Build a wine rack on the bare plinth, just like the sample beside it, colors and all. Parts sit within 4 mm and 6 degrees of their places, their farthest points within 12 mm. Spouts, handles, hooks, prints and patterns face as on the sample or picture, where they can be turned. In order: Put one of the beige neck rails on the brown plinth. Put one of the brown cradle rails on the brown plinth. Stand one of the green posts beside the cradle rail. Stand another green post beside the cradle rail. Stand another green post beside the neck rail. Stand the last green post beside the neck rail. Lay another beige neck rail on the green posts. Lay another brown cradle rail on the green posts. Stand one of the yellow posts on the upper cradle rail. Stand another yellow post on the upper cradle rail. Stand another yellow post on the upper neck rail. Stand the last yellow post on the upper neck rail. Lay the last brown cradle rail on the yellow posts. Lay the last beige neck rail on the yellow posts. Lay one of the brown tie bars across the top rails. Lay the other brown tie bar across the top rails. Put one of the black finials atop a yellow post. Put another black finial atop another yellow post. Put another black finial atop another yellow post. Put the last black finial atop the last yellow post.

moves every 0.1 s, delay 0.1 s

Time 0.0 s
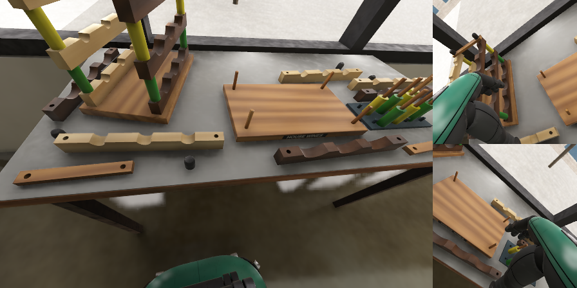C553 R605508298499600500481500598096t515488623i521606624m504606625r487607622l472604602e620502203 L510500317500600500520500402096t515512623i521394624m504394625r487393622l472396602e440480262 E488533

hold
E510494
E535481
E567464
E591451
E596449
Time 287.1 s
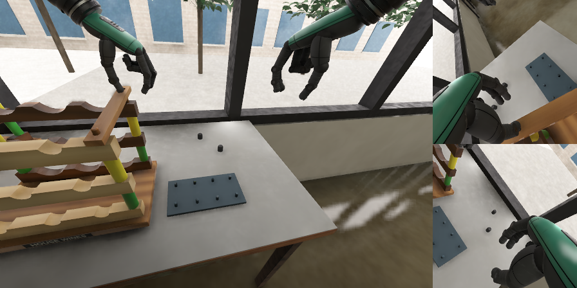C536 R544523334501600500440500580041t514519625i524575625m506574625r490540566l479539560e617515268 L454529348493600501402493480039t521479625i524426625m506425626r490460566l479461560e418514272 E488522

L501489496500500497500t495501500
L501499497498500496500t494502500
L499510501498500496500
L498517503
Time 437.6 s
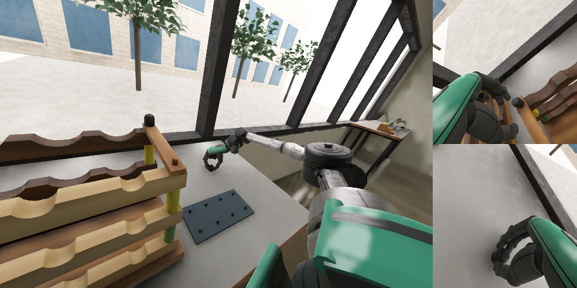C527 R519609404500600500403500525018t515529624i524562625m506561625r490540561l479540555e579540329 L403519290500600499550499413040t515481624i523426625m506426625r490460566l478461559e406510194 E450517

R500493497500499500500r500500497l500500498
R499486494500497500500t501512497l500501498
R497475487500494500500r500501498l500501498
R494464477500492500500r500501498l500501498
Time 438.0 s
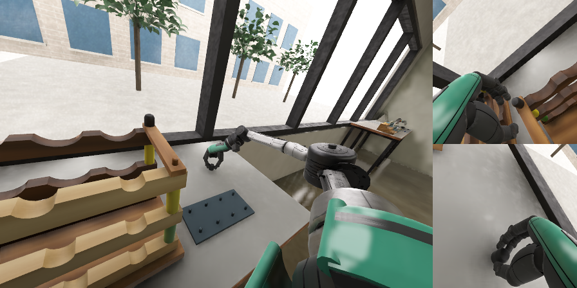C527 R519605403500600500403500523018t515529624i524562625m506562625r490540559l479541553e581540328 L403519290500600499550499413040t515481624i523426625m506426625r490460566l478461559e406510194 E450517

R492455468500491500500t501513497i498492498m500494498
R490449462500490500500t502514496m499494497r500501499l500501499
R489447459499488500500t502515496i498491497m499493497
R489447457499486499500r499501499
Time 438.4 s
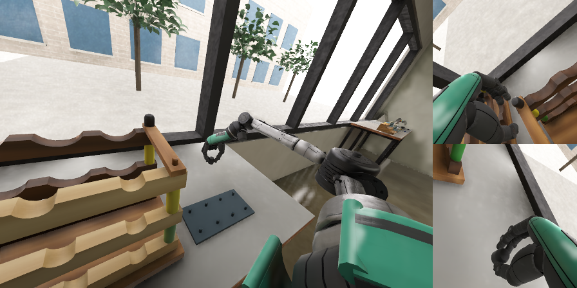C527 R514584388500600501400500507018t515529624i524562626m506561625r490541557l478542551e589540323 L403519290500600499550499413040t515481624i523426625m506426625r490460566l478461559e406510194 E450517

R489448457499484499500m500494498r499501499
R488448457499484500500
R488447458499483500500
R488447457499483500500
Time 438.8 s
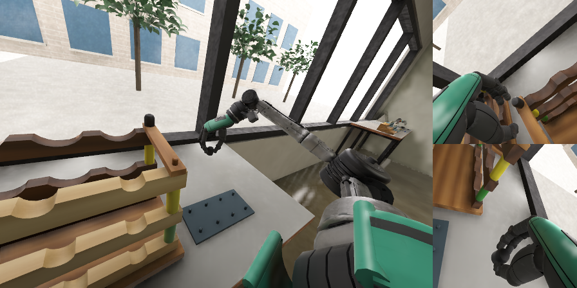C527 R510566373500600501401500488018t515529624i524562625m506561625r490542556l478542551e591540322 L403519290500600499550499413040t515481624i523426625m506426625r490460566l478461559e406510194 E450517

R488448456499484500500
R487450455499485500500
R487452453499484500500
R486455450499483500500
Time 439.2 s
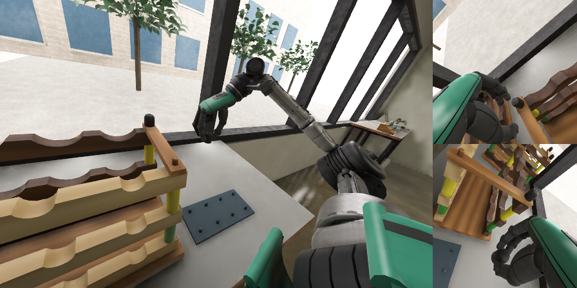C527 R505545355500600501406500467018t515529624i524562625m506561625r490542556l478542551e588536324 L403519290500600499550499413040t515481624i523426625m506426625r490460566l478461559e406510194 E450517

R485459446499482500500e486481506
R484466443499482500500e486479504
R483476439499482500500
R483488438499483500500
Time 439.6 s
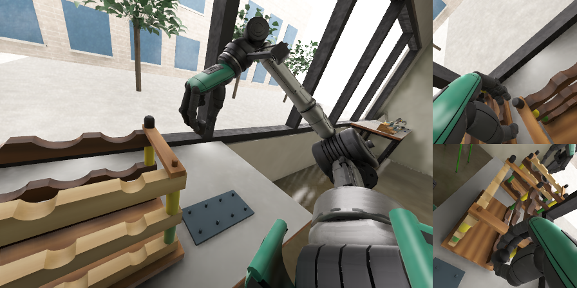C527 R498530330500600501418500442018t515529624i524562625m506561625r490542556l478542551e581528327 L403519290500600499550499413040t515481624i523426625m506426625r490460566l478461559e406510194 E450517

R484497443499486500500
R487503451499490500500
R491508466498493500500
R495509481498495500500
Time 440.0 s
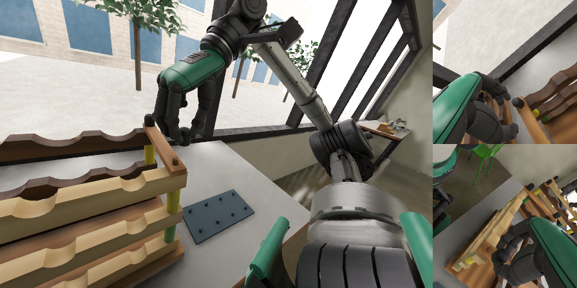C527 R493530310500600501429501430018t515529624i524562625m506561625r490542556l478542551e578525328 L403519290500600499550499413040t515481624i523426625m506426625r490460566l478461559e406510194 E450517

R497506493
R499502498
hold
hold
R499503500500500501500
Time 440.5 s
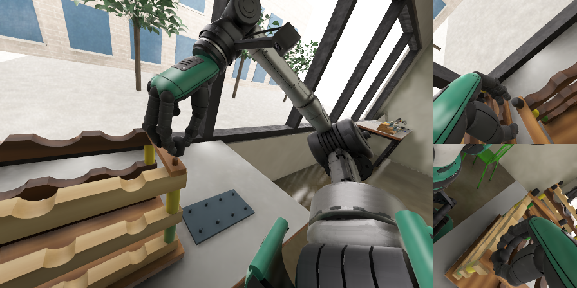C527 R493531308500600499430500429018t515529624i524562625m506561625r490542556l478542551e578525328 L403519290500600499550499413040t515481624i523426625m506426625r490460566l478461559e406510194 E450517

R499506501
R499508501499500501500
R500507500
R500506500
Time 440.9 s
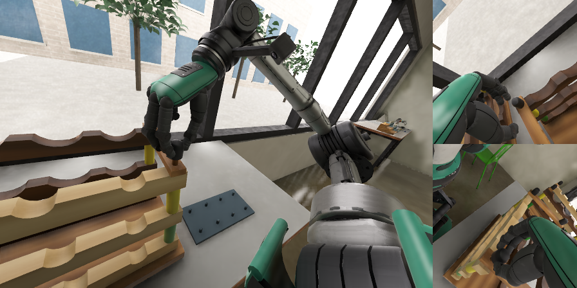C527 R492534309499600498430498429018t515529624i524562625m506561625r490542556l478542551e579527328 L403519290500600499550499413040t515481624i523426625m506426625r490460566l478461559e406510194 E450517

R500505500
hold
R500502500
hold
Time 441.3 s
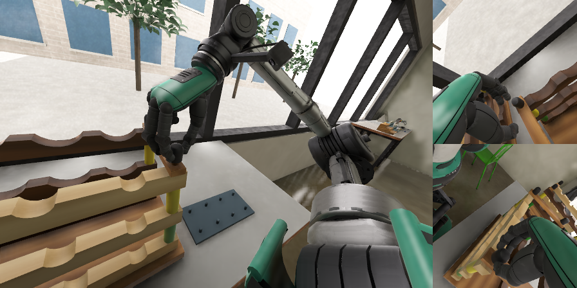C527 R492535309499600498430498429017t515529624i524562625m506561625r490542556l478542551e580528328 L403519290500600499550499413040t515481624i523426625m506426625r490460566l478461559e406510194 E450517

hold
R501503501
R501505501
R501507501
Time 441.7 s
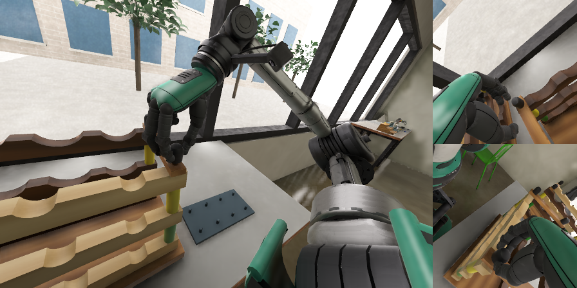C527 R492536309499600498430498429017t515529624i524562625m506560625r490542556l478542551e580528328 L403519290500600499550499413040t515481624i523426625m506426625r490460566l478461559e406510194 E450517

R501507501
R501506501501500500500t500515496m500496499r500501500
hold
hold
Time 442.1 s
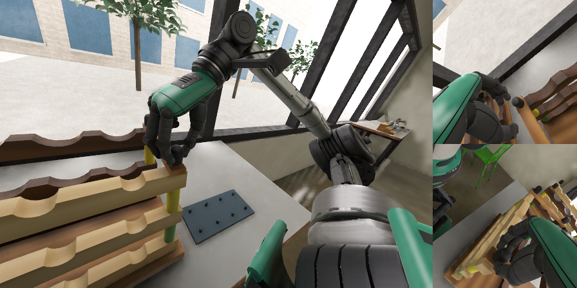C527 R492537309498600499430498429016t515530624i524562625m506561625r490543556l478542551e581529328 L403519290500600499550499413040t515481624i523426625m506426625r490460566l478461559e406510194 E450517

hold
R500501501t501507498i499496499m500497499
R499500500t500499500i500499500m500499500
R499500500i500501500m500501500
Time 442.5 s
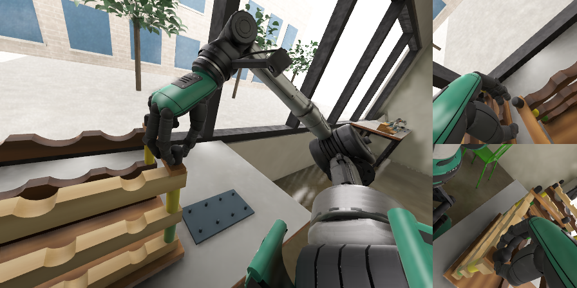C527 R492537309499600499430498429018t515529624i524562625m506561625r490543556l478542551e581528328 L403519290500600499550499413040t515481624i523426625m506426625r490460566l478461559e406510194 E450517

Rt500499500i500501500m500502500
Rt500499500i500502500m500503500
Rt500498500i500502500m500503500
R500497500t500496500i500504500m500503500
R500493500t500497500m500504500r500499501l500499501
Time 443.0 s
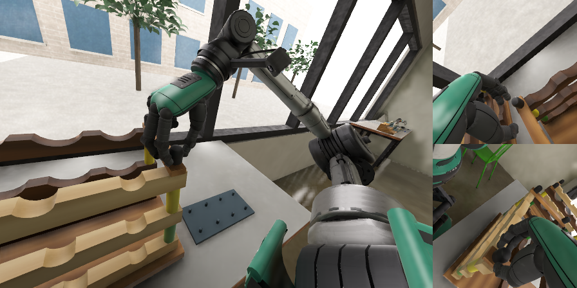C527 R492537309499600499430499429023t515527624i524565626m506564625r490543556l478542551e580528327 L403519290500600499550499413040t515481624i523426625m506426625r490460566l478461559e406510194 E450517

R501487500t500499500r500500503l500500503
R501484500501500499500r500499504l500499504
R500485500m501501500r500497504l501498506
R500490500500500499500r500497504l501498504
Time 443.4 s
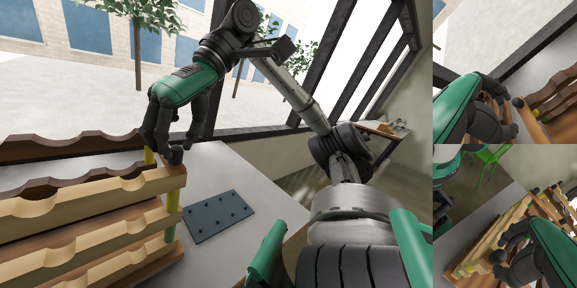C527 R492532309500600500430500429029t515525624i524568626m506568625r490542560l478541555e578526328 L403519290500600499550499413040t515481624i523426625m506426625r490460566l478461559e406510194 E450517

R500495500r500498504l500500502
Rr500500502l500500502
Rr500500502
hold
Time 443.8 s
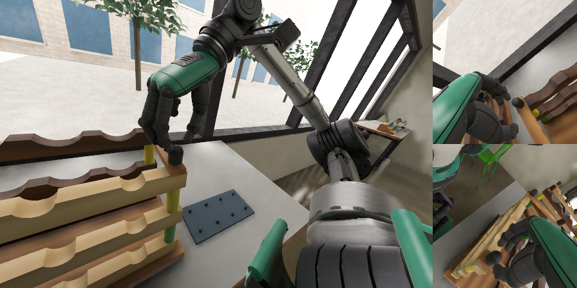C527 R492530309500600500430500429029t515525624i524568626m507568625r490539564l478540559e578525328 L403519290500600499550499413040t515481624i523426625m506426625r490460566l478461559e406510194 E450517

Rt500502500i499496500m500497500r500501502l501499501
R500500501t500508500i499494500m500491500
Rt500511500i500494500m500492500e502497498
R500501500t500504500i500494500m500494500
Rt500504500i500495500m500496500
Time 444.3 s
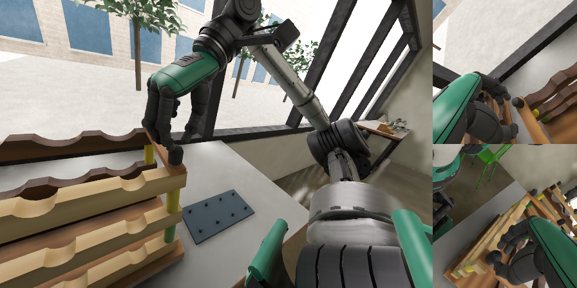C527 R492530309500600499430500429016t515531624i524563626m507561626r490540566l479539560e578525328 L403519290500600499550499413040t515481624i523426625m506426625r490460566l478461559e406510194 E450517

Rt501502499i500498499m500498499
R501501500t501510497i499495498m499495498r500500498l500500498
R501504500t501500500i500499500m500499500r500501500l500500499
R500507500500500499500t500504499i500497499m500497499r500500499
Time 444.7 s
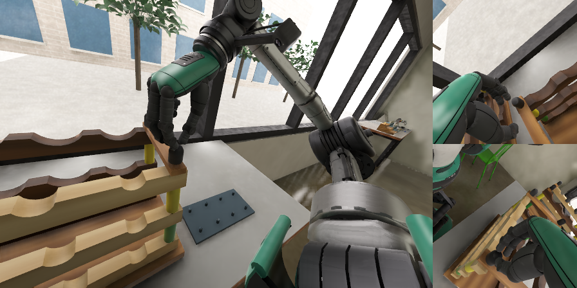C527 R492530309500600500430500429003t515539623i523557624m506556624r490540565l479539559e579525328 L403519290500600499550499413040t515481624i523426625m506426625r490460566l478461559e406510194 E450517

R500511500t501508497i499495498m500495498r500500497l500501498
R501514501500500498500l501500497
R501515501t500504499i500498500m500501501r500500497l501501497
R500514502t500501500i500498500r500500497l500501498
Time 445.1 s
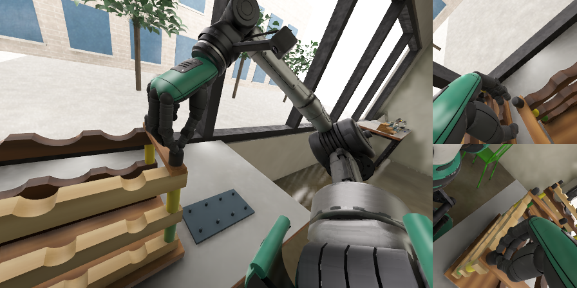C527 R492533309501600500430500429000t515539622i523557625m506551621r490540563l479539557e579525328 L403519290500600499550499413040t515481624i523426625m506426625r490460566l478461559e406510194 E450517

Rm500504503r500501498l500501498
R500513502
hold
hold
R500506502 L496499497
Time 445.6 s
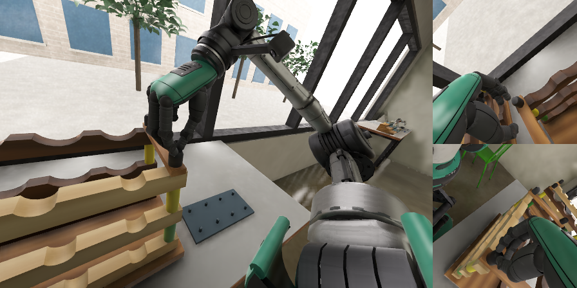C527 R492533309500600500430500429000t515538623i524557625m506550621r490541560l479540554e579526328 L403519290500600499550500413040t515481624i523426625m506426625r490460566l478461559e406510195 E450517

R500501501501500500500t500497501i500502500m501509504r500500501l500500501 L491498491
R500500500t500488502i501510501m501516504r500500504l500500503 L482497480500501500500
Rt500481501i501512500m501520503r500499505 L475496470500502500500
Rt500484501i501514500m500517502r500499504 L468494459500503500500e495507466
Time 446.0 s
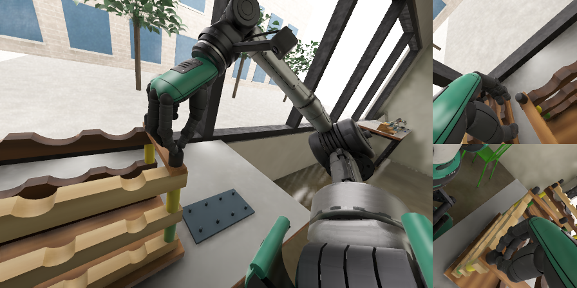C527 R492532309500600500430500429008t515535624i524560625m506556623r490541562l478540555e579525328 L400518286500600499549499413040t515481624i523426625m506426625r490460566l478461559e405511190 E450517

R500498499i499509500m500510501r500500502l500500502 L463494452500503500500
R500493500 L460493450500503500500
R500487503500502500500t500499500m500502500 L459495450499504500500
R501478514500508500500l500499501 L459495451499504500500
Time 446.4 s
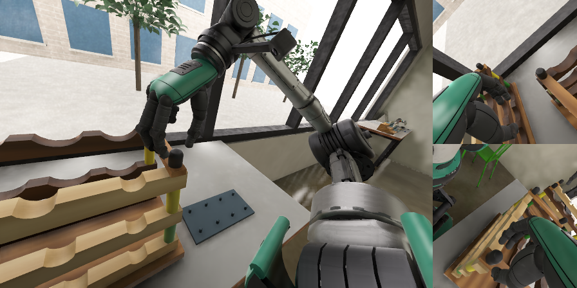C527 R492532309500600500430501429040t515519624i524574625m506574626r490540566l478540558e578525328 L385516268500600500546500411040t515481624i523426625m506426625r490460566l478461559e403516177 E450517

R502475527500514500500 L460494451499503500500e502507476
R503485545500519500500 L465495456500503500500e503502480
R504500558500521500500 L471495463
R505513565500523500500l501500500 L479496475
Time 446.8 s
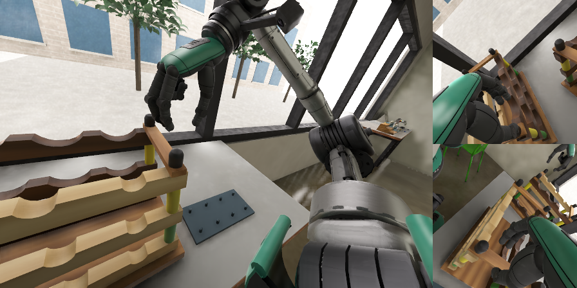C527 R493524323500600500416500445040t515519624i524574625m506574625r490540566l478539559e578524328 L368514247500600500541499409040t515481624i523426625m506426625r490460566l478461559e404519165 E450517

R505518566500524500500 L487497485499501500500
R505521565500524500500 L494499493
R504521564501524500500
R504521564501524500500e500501500
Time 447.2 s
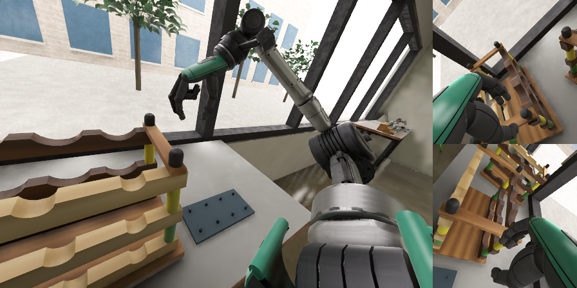C527 R495530345500600499404500471040t515519624i524574625m506574625r490540566l479539559e580527327 L363513241500600499540499408040t515481624i523426625m506426625r490460566l478461559e404518164 E450517

R504521564501524500500
R504520564502523500500
R504521563502522500500
R503519558501519500500
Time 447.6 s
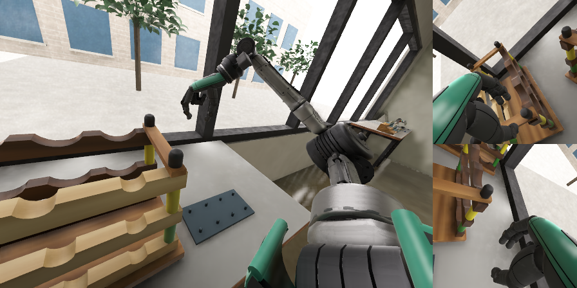C527 R496538371500600499400500504040t515519624i524574625m506574625r490540566l479539559e579528328 L362513241500600499540499408040t515481624i523426625m506426625r490460566l478461559e404519165 E450517

R503516549501515500500
R502511535501510500500
R501507522502506500500
R500503510
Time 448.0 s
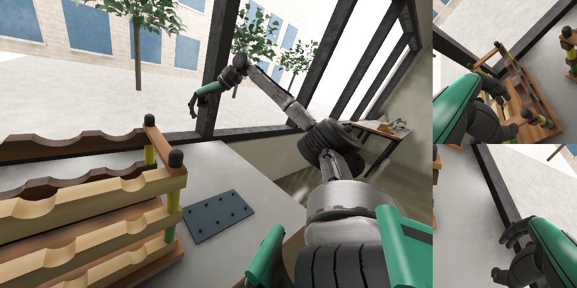C527 R498545391500600499403500526040t515519624i524574625m506574625r490540566l479539559e574527330 L362513241500600499540499408040t515481624i523426625m506426625r490460566l478461559e404519164 E450517

hold
hold
hold
E508501
E530505
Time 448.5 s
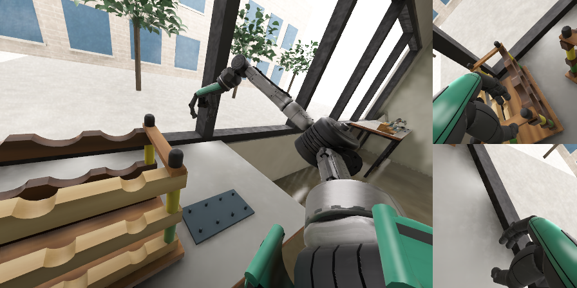C527 R498546394501600501404500528040t515519624i524574625m506574625r490540566l479539559e573527331 L362513241500600499540499408040t515481624i523426625m506426625r490460566l478461559e404519165 E450517

E564511
E598518
E624523
E635525
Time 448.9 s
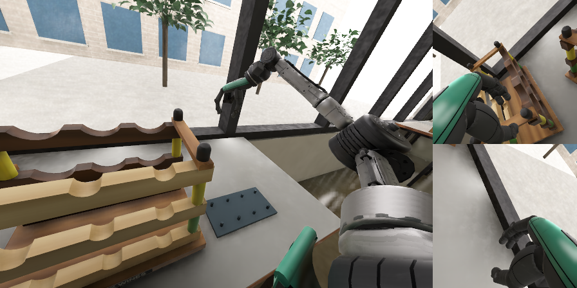C531 R530544392501600501411500546040t515519624i524574625m506574625r490540566l479539559e591526315 L367512268500600499521499402040t515481624i523426625m506426625r490460566l478461559e393517185 E461519

E630524
R500500500 E608520
L500500499501500500500 E573514
hold
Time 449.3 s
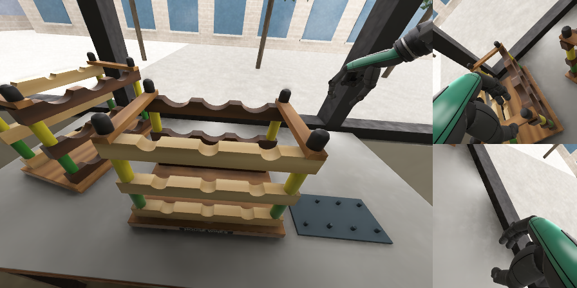C540 R608542357501600501446500584040t515519624i524574625m506574625r490540566l479539559e623523260 L405509331499600499469499405040t515481624i523426625m506426625r490460566l478461559e386514246 E492525

hold
hold
hold
hold
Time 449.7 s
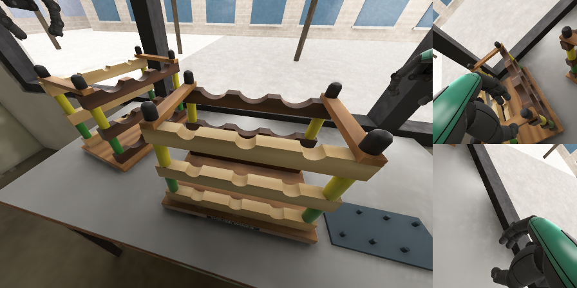C541 R624541343501600500457500590040t515519624i524574625m506574625r490540566l479539559e626522245 L419508343499600500457500410040t515481624i523426625m506426625r490460566l478461559e389514261 E500527

hold
hold
hold
hold
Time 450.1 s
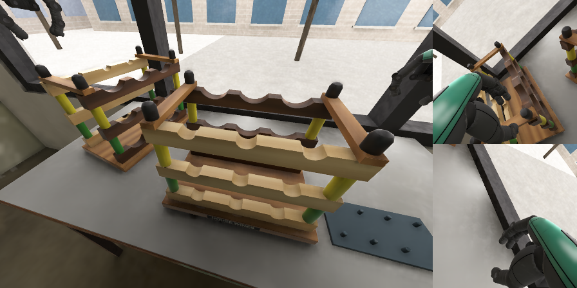C541 R624541342501600500457500590040t515519624i524574625m506574625r490540566l479539559e626522244 L419509343499600500457499410040t515481624i523426625m506426625r490460566l478461559e389514261 E500527

hold
hold
hold
hold
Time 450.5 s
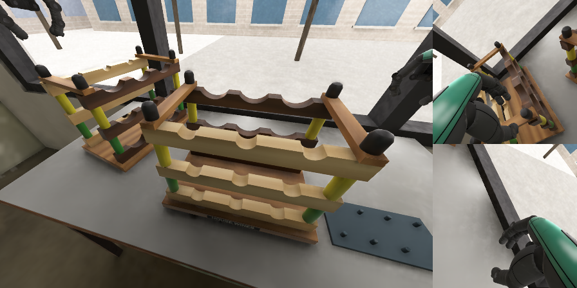C541 R624541342501600500457500590040t515519624i524574625m506574625r490540566l479539559e626522244 L419509343499600500457499410040t515481624i523426625m506426625r490460566l478461559e389514261 E500527

done
